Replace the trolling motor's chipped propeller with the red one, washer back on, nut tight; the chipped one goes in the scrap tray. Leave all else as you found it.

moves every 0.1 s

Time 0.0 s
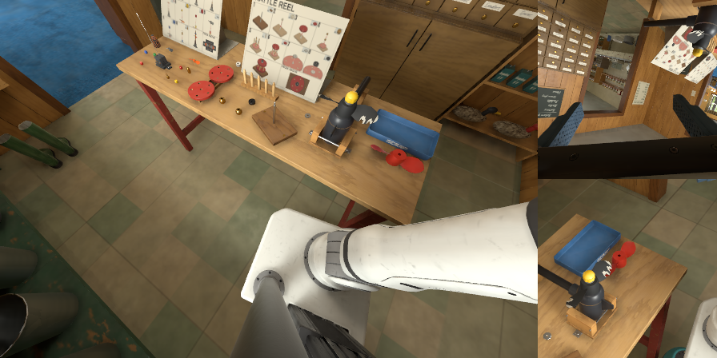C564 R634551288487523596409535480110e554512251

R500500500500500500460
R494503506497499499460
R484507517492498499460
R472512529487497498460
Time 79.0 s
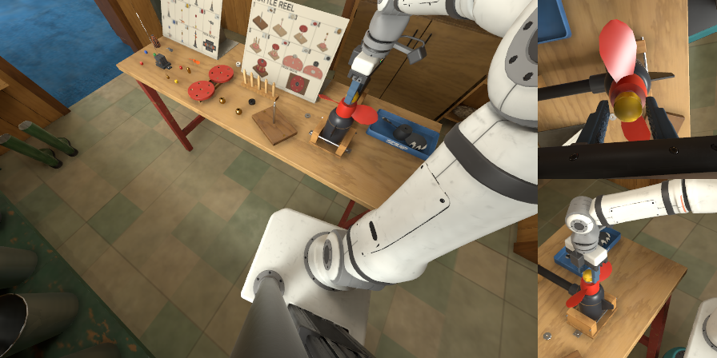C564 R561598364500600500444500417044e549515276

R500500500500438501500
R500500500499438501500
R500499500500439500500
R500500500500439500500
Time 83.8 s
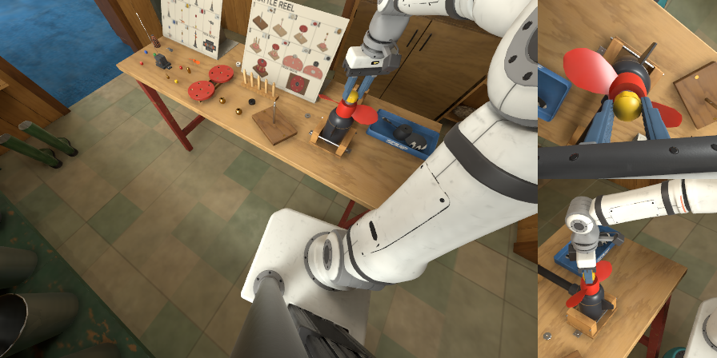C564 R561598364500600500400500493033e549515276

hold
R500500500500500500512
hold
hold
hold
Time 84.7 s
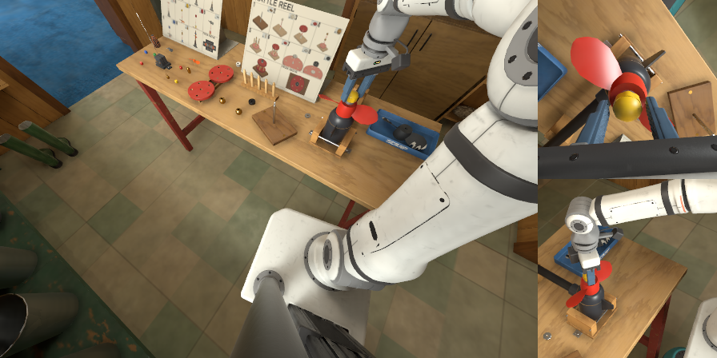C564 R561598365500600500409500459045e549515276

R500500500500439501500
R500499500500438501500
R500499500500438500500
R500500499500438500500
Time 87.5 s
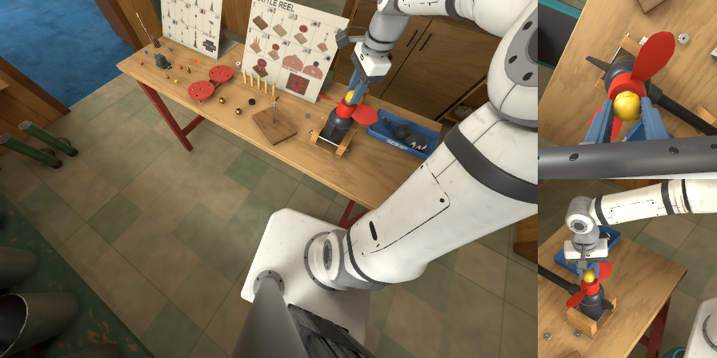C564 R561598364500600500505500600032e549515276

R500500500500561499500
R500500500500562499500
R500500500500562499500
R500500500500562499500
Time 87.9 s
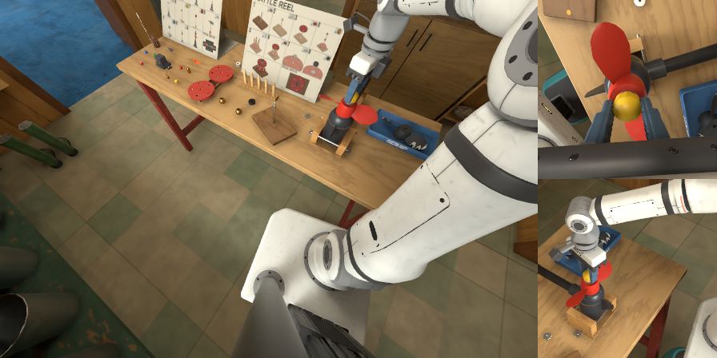C564 R561598364500600500581500559032e549515276

R500500500500562499500
R500500500500562499500
R500500500500562499500
R500500500500562498500
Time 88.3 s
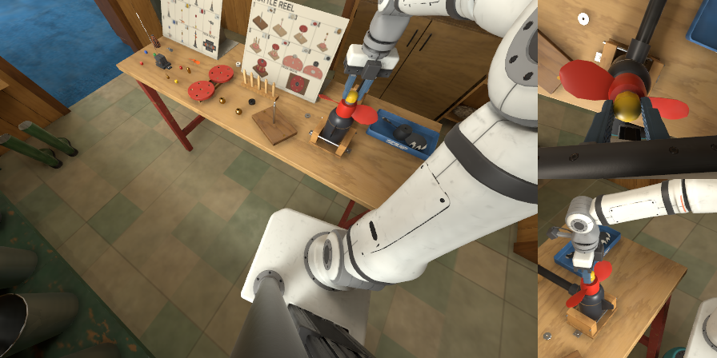C564 R561598364499600500596501473032e549515276

R500500500499561498500
R500500500499561499500
R500500500499562499500
R500500500499562499500
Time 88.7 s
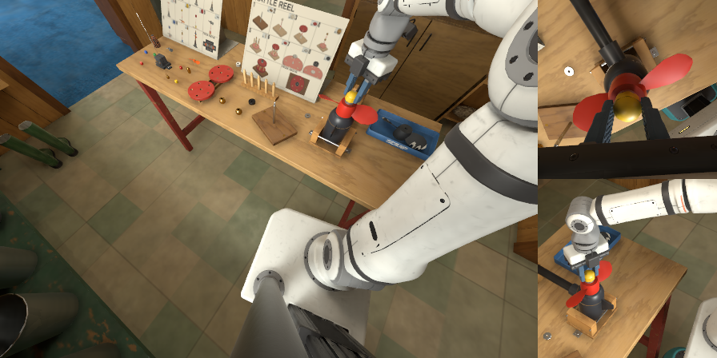C564 R561598364500600500549500413032e549515276

R500500500499562499500
R500500500499562499500
R500500500500562499500
R500500500500562500500
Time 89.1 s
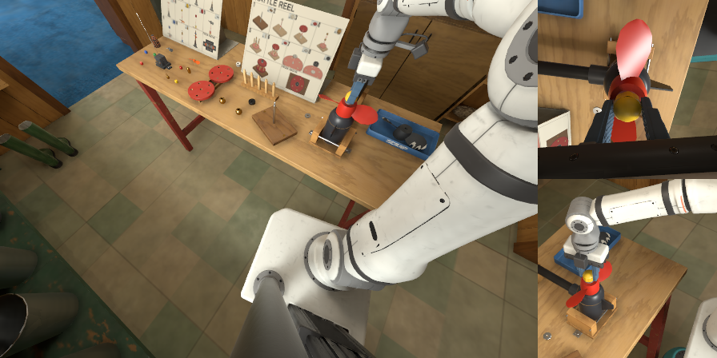C564 R561598364500600500452500412032e549515276

R500500500500562500500
R500500500500562499500
R500500500500558499500
R500500500500537500500
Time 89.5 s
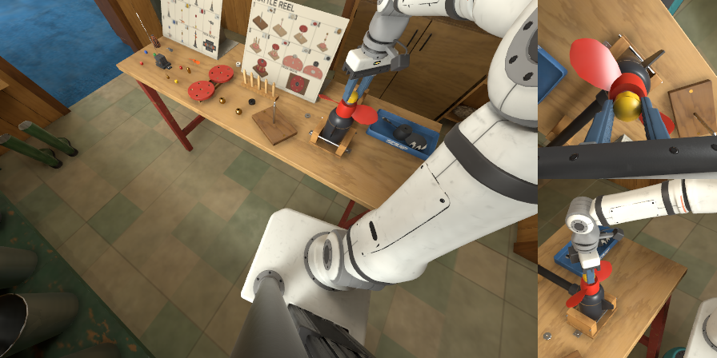C564 R561598364500600500404500471032e549515276

hold
hold
hold
R500500500500500500512
hold
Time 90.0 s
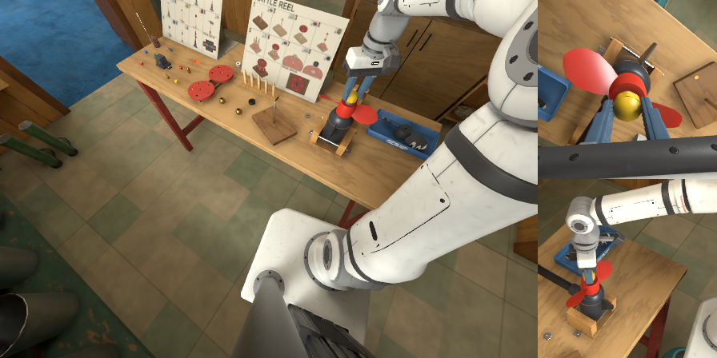C564 R561598364499600500400499493032e549515276

hold
hold
hold
R500500500
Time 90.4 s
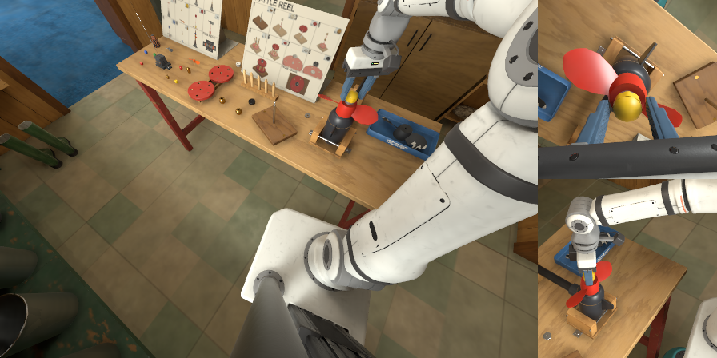C564 R561598364500600500400500493044e549515276

R500500500500487500500
R500500500500463500500
R500500500500445500500
R500500500500439500500
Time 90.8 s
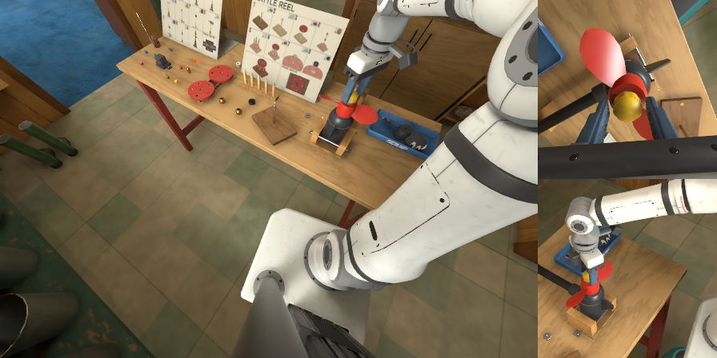C564 R561598364500600500420500440044e549515276

R500500500500438500500
R500500500500438501500
R500500500500439501500
R500500500500439500500
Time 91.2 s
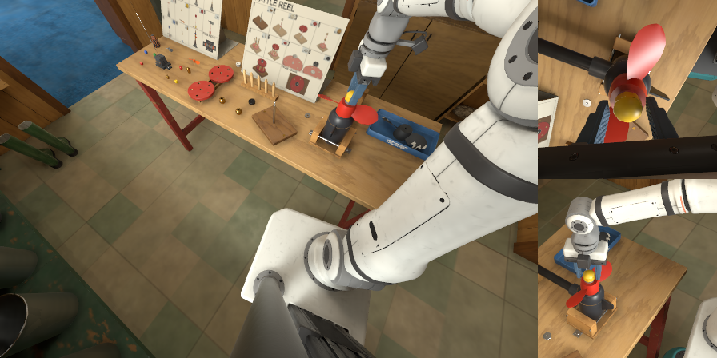C564 R561599364500600500497500400044e549515276

R500499500500438500500
R500499500499438500500
R500500500499438501500
R500500500500438501500
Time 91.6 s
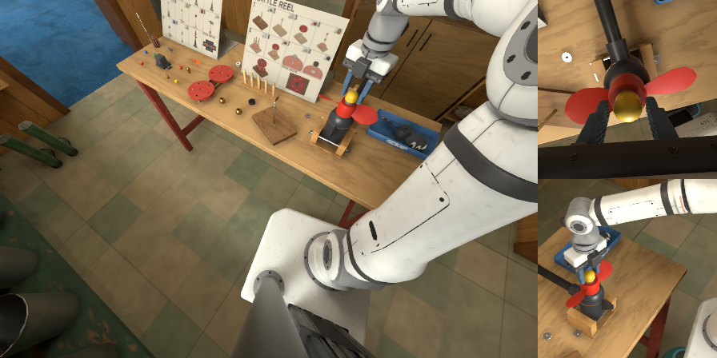C564 R561598364500600500576500436044e549515276

R500500500500439501500
R500500500500439500500
R500500500500438500500
R500500499500438500500
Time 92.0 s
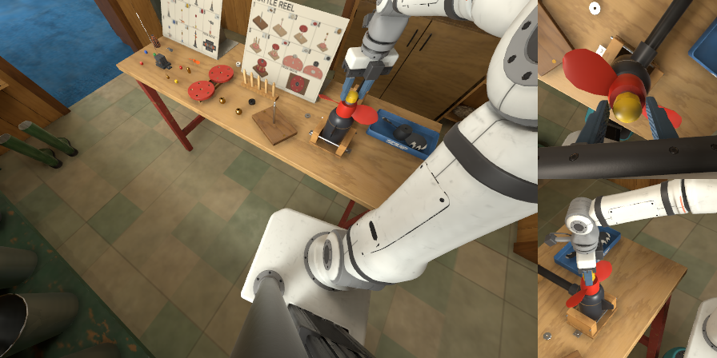C564 R561598364500600500598500520044e549515276

R500500499500438501500
R500500500500438501500
R500500500500439500500
R500499500500439500500
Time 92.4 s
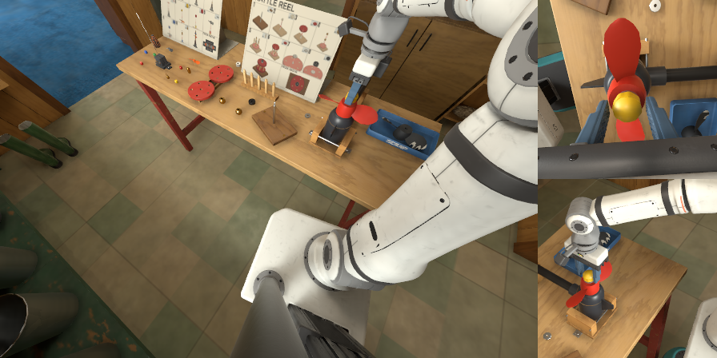C564 R561599364500600500546500589044e549515276

R500499500500438500500
R500500500500438501500
R500500500500452501460
R500500500500476500460
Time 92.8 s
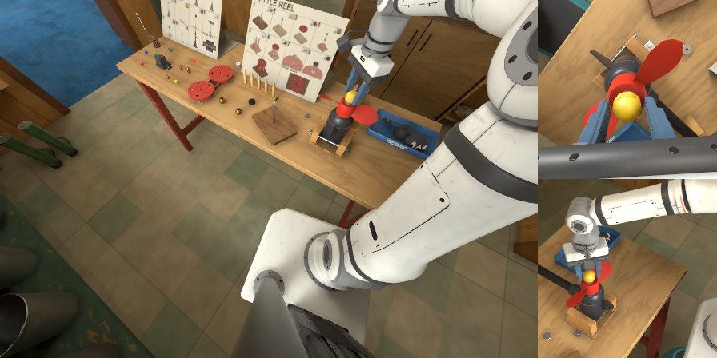C564 R561598364500600500472500596037e549515276

R500500500500493500460
R500500500500499500467
hold
hold
R500500500500514500500
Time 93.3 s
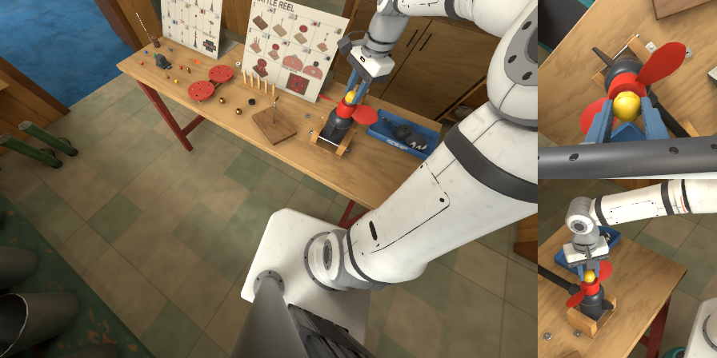C564 R561598364500600500470500595032e549515276

R500500500500538500500
R500500500500555499500
R500500500500561499500
R500500500500562499500
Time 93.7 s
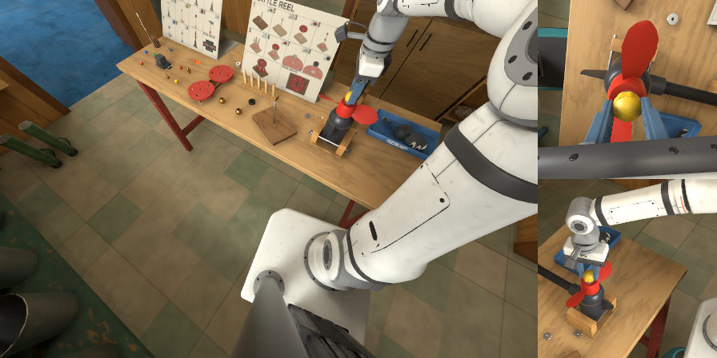C564 R561598364500600500527500596032e549515276

R500500500500562499500
R500500500500561499500
R500500500500561499500
R500500500500562499500
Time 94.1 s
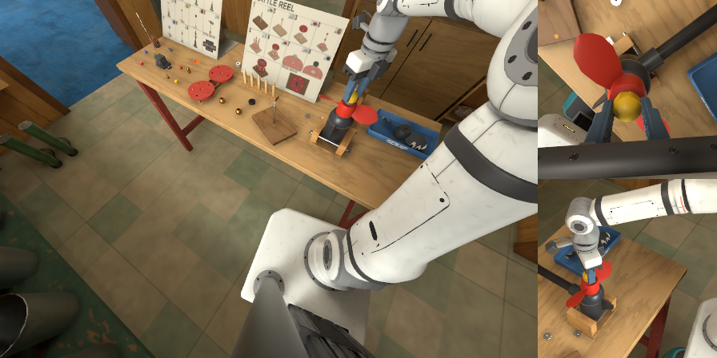C564 R561599364500600500592500540032e549515276

R500500500500562499500
R500500500500562499500
R500500500500562499500
R500500500500562499500
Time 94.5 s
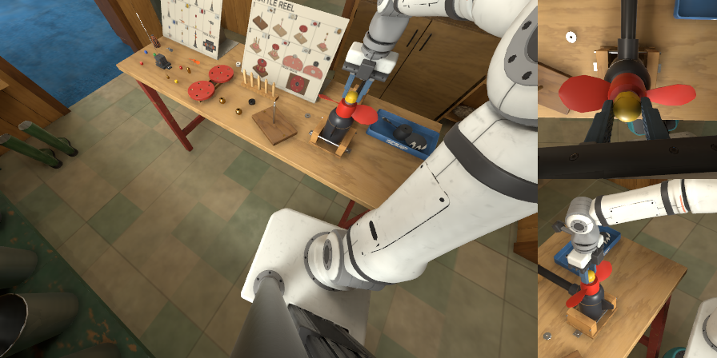C564 R561599364499600500588501452032e549515276

R500500500500562498500
R500500500500562498500
R500500500500562499500
R500500500499562500500
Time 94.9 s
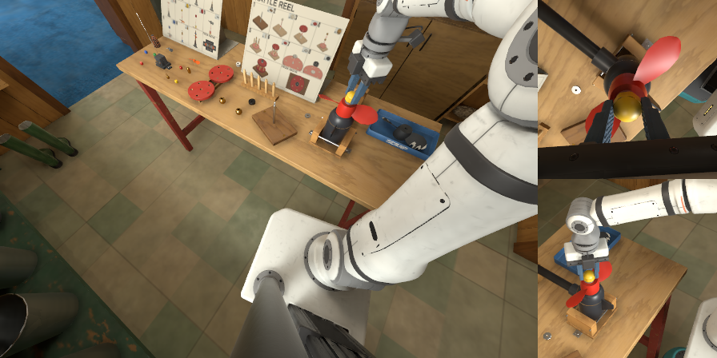C564 R561599364500600501506501400032e549515276

R500500500499561500500
R500500500499561499500
R500500500499562499500
R500500500500562500500
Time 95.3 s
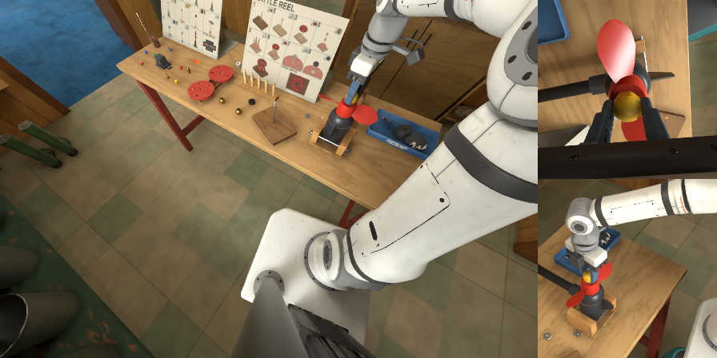C564 R561599364500600500434500425032e549515276

R500500500500562500500
R500500500500549500500
R500500500500525500500
hold
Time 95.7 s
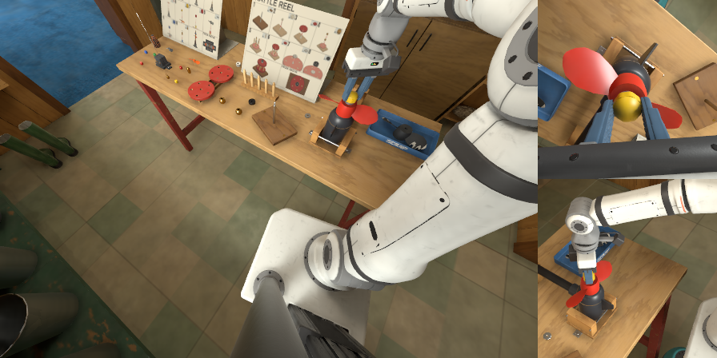C564 R561599364500600500400500493032e549515276

hold
R500500500500500500512
hold
hold
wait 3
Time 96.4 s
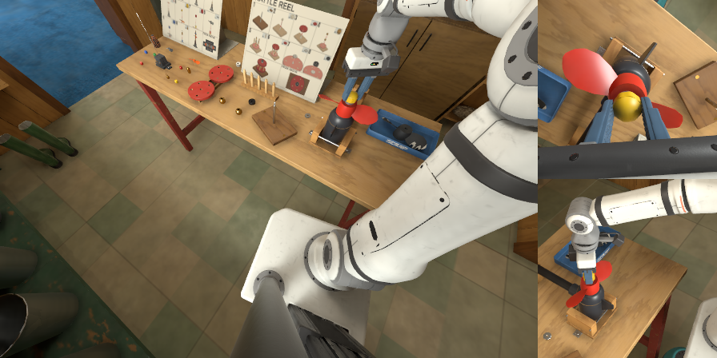C564 R561599364500600500400500493036e549515276

hold
hold
R500500500500496500500
R500500500500475500500
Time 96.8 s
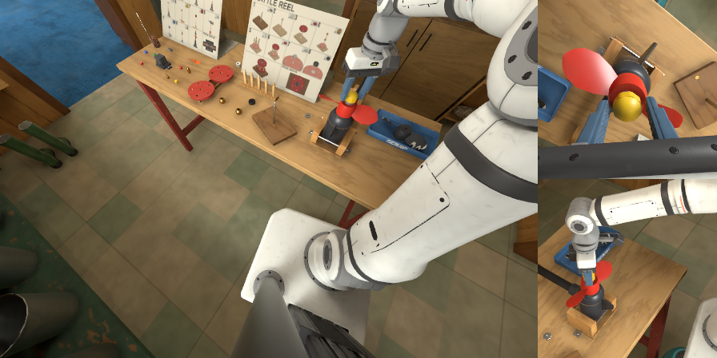C564 R561599364500600500400500491044e549515276

R500500500500453500500
R500499500500442500500
R500499500500440500500
R500500500500440501500
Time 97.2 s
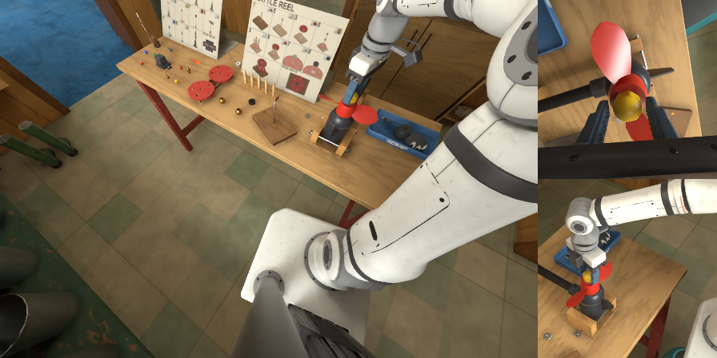C564 R561599364500600500434500425044e549515276

R500500500500440501500
R500500500500440500500
R500500499500440500500
R500500499500440501500
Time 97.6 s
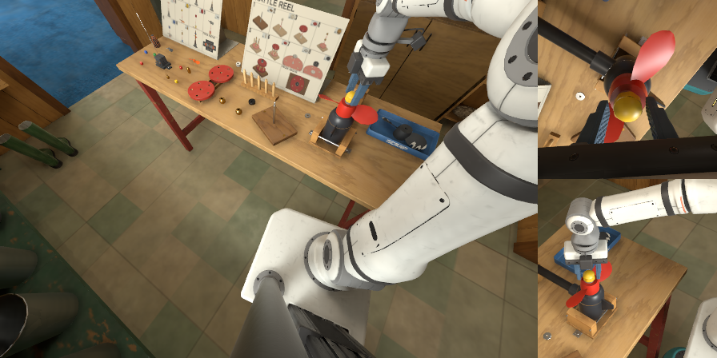C564 R561599364500600500515500401044e549515276

R501500500499440501500
R500500500500439500500
R500500500500439500500
R500499500500440500500
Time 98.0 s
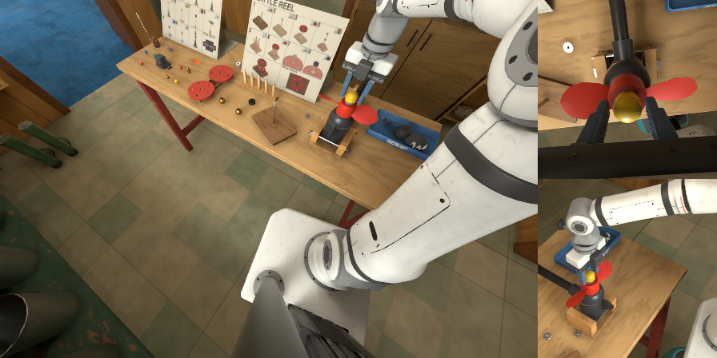C564 R561599364500600500586500449044e549515276

R500499500500440500500
R500500500500440501500
R500500500500440501500
R500500500500440500500
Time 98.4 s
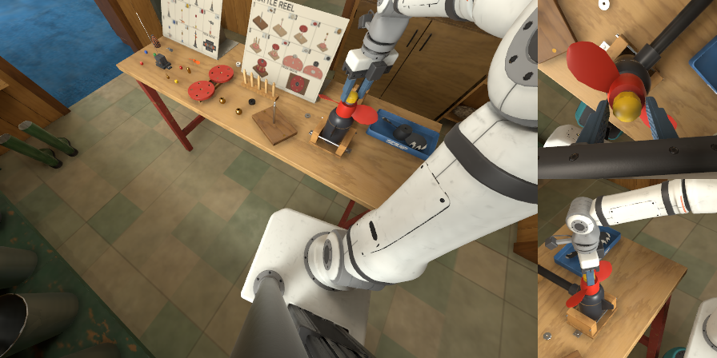C564 R561599364500600500594500533044e549515276

R500500500500440500500
R500500500500439500500
R500500500500439500500
R500500500500440500500
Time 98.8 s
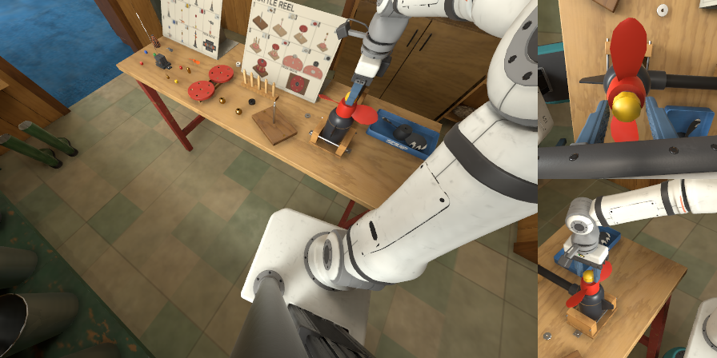C564 R561599364500600500534500594044e549515276

R500499499500440500500
R500500500500440501500
R500500500500440501500
R500500500500440500500
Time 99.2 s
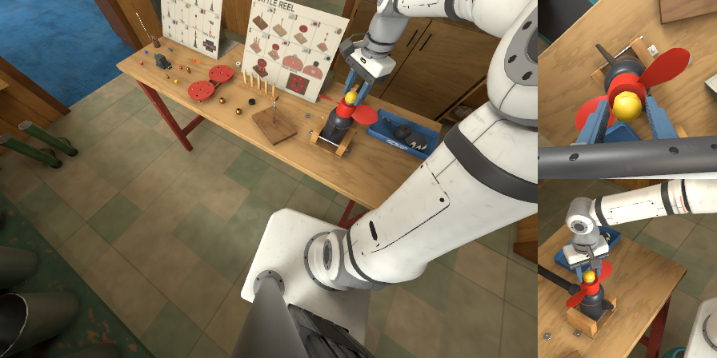C564 R561599364500600500450500587044e549515276

R500499500500444500500
R500500500500464500500
R500500500500486500500
hold
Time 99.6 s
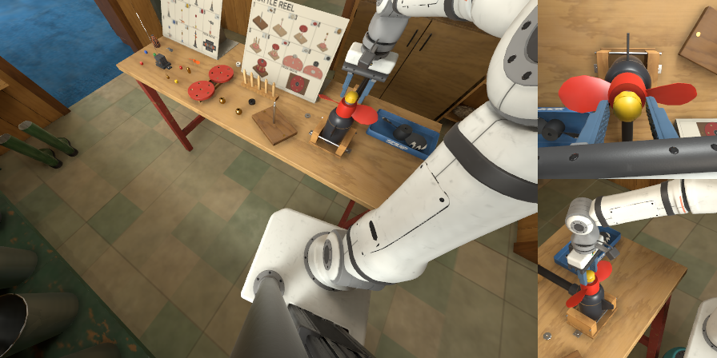C564 R561599364500600500413500549044e549515276

hold
R500500500500500500460
R500500500500500500460
R500500500500500500460
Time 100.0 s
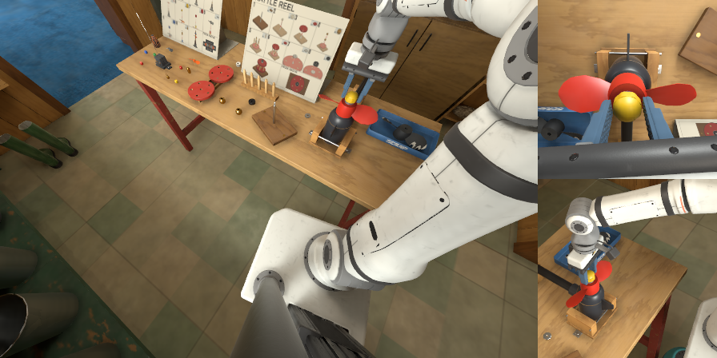C564 R561599364500600500412500548033e549515276

R500500500500500500467
R500500500500504500500
R500500500500525500500
R500500500500547500500
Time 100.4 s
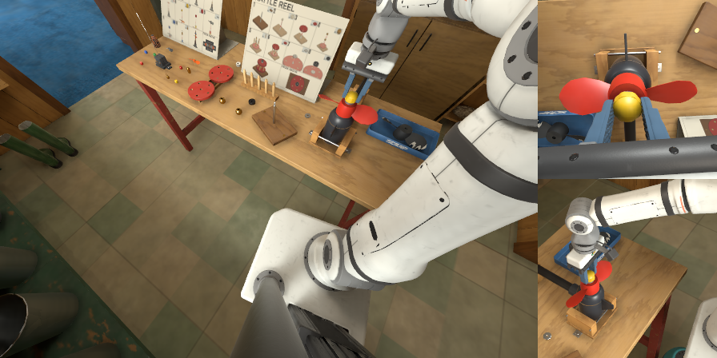C564 R561599364500600500420500560032e549515276

R500500500500558500500
R500500500500560499500
R500500500500560499500
R500500500500560499500
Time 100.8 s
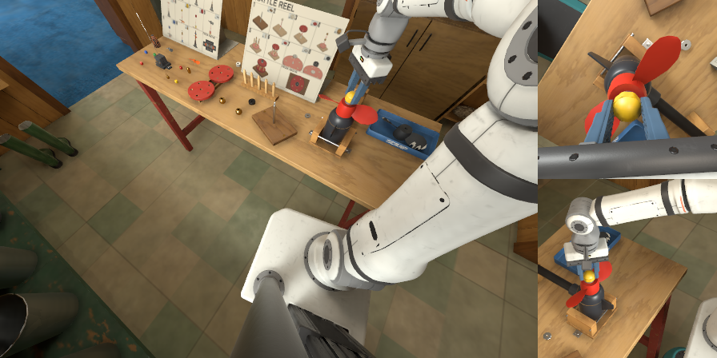C564 R561599364500600500493500600032e549515276

R500500500500560499500
R500500500500560499500
R500500500500560499500
R500500500500561499500
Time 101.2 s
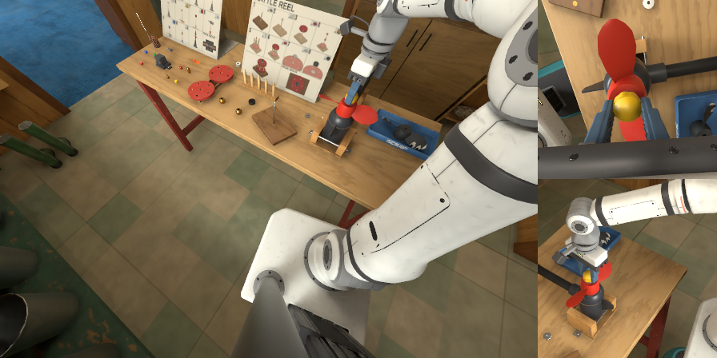C564 R561599364500600500572500569032e549515276

R500500500500561499500
R500500500500560499500
R500500500500560499500
R500500500500560499500
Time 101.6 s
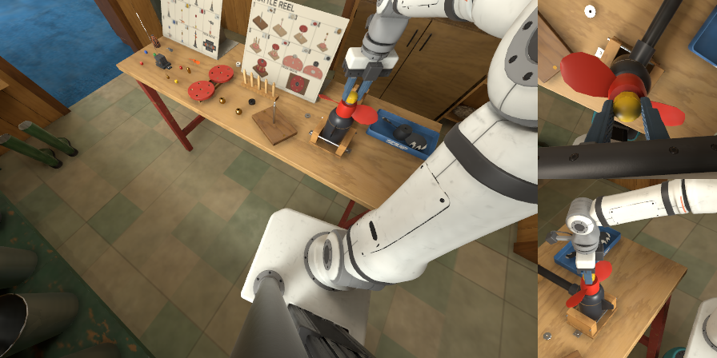C564 R561599364500600500600500500032e549515276

R500500500500561499500
R500500500500561499500
R500500500499560499500
R500500500499560499500
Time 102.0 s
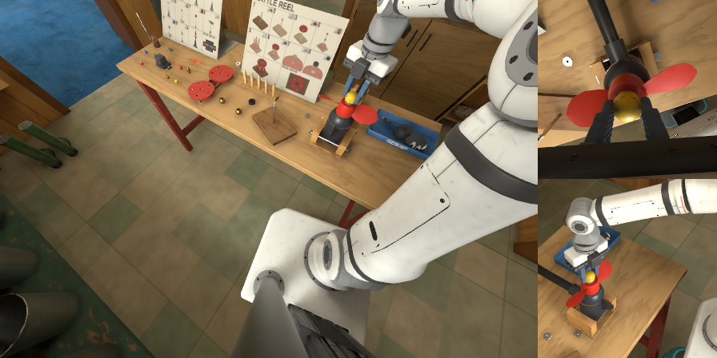C564 R561599364499600500555501416032e549515276

R500500500499560499500
R501500500499560499500
R501500500499561499500
R500500500499561499500
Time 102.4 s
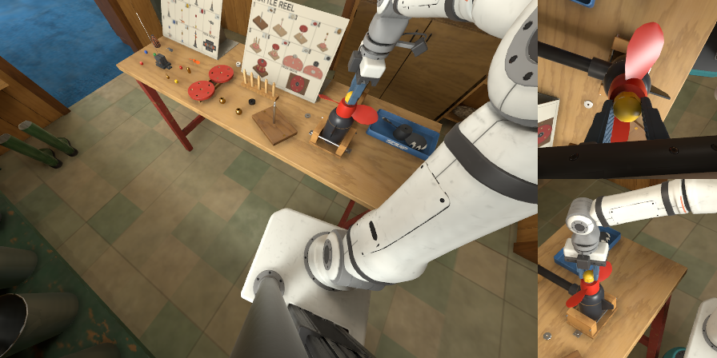C564 R561599364500600500471500404032e549515276

R500500500499561499500
R500500500500563499500
R500500500500563500500
R500500500500558500500
